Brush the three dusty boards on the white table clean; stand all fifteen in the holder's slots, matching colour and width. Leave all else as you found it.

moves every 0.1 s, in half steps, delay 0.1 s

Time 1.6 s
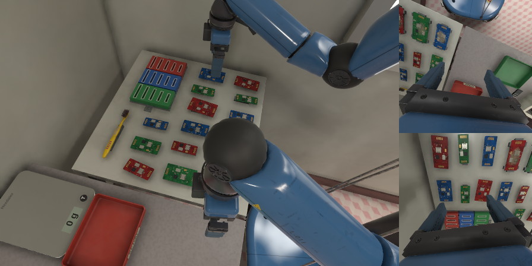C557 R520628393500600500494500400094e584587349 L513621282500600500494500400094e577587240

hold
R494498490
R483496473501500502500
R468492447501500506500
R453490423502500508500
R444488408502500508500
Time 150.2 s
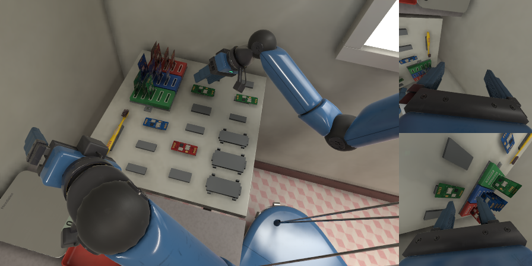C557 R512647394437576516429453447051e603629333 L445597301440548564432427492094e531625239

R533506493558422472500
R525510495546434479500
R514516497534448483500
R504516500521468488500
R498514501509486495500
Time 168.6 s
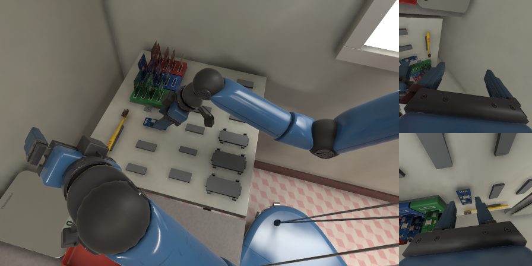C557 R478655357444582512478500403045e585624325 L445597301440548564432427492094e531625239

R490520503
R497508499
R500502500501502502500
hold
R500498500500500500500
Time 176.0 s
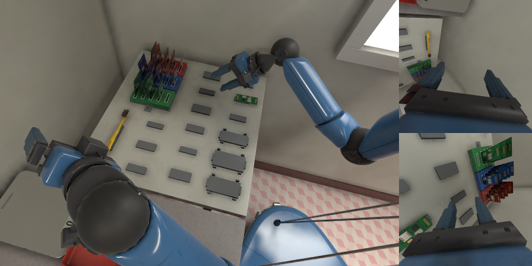C557 R525646391431570517433429522045e614633325 L445597301440548564432427492094e531625239

R570504486567422472500
R572504485565422473500
R572504485562420472500
R569502484561418473500
R566504486557420475500
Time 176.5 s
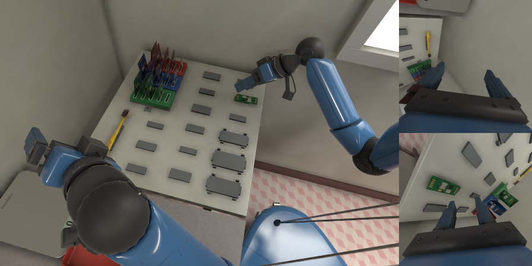C557 R545648387438578514437463432045e621634319 L445597301440548564432427492094e531625239

R556510489549432477500
R539516492539446483500
R519516496522466490500
R504516500509484495500
R498510501503494498500
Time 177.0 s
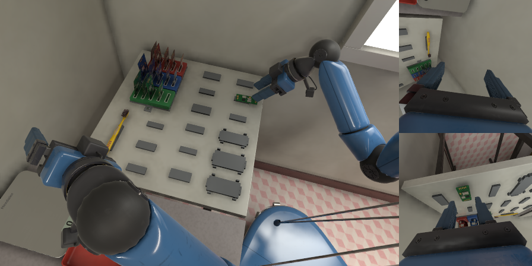C557 R556651385444582512477499403045e625634314 L445597301440548564432427492094e531625239

hold
hold
hold
R494512501
R486528503
R481536504
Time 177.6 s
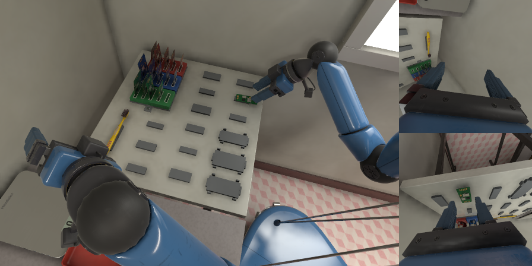C557 R555653385444582513479500402045e625634314 L445597301440548564432427492094e531625239

R482532505
R489520504
hold
hold
R502500499500500500480
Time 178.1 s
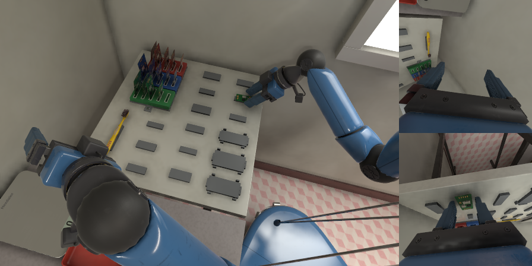C557 R551660386444582512479500402045e625634314 L445597301440548564432427492094e531625239

hold
R500500500
hold
hold
hold
R500498500500500500492
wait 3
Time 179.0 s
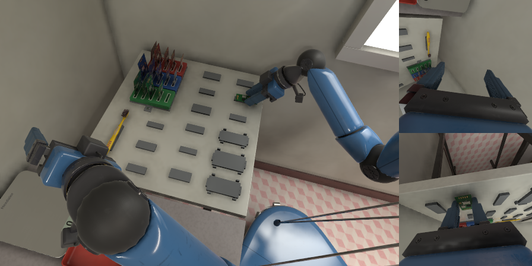C557 R551660386444582512479500402031e625634314 L445597301440548564432427492094e531625239

R500482500
R497466499498504501500
R486466499489516504500
R471472498478532510500
R451478498465552515500
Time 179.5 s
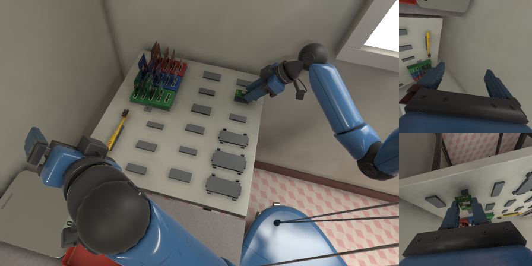C557 R549653386443581512470494405031e623634316 L445597301440548564432427492094e531625239

R434482496453568522500
R426484495445576524500
R425482496439580527500
R424482494438580528500
R424482494436578529500
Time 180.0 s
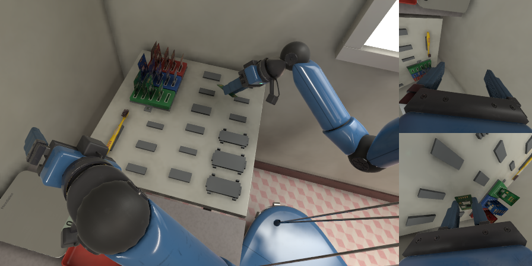C557 R530649385436575515427447457031e618634321 L445597301440548564432427492094e531625239

R424482494433578528500
R424482494431576529500
R422480495430574530500
R424482494428572531500
R424482494428570531500
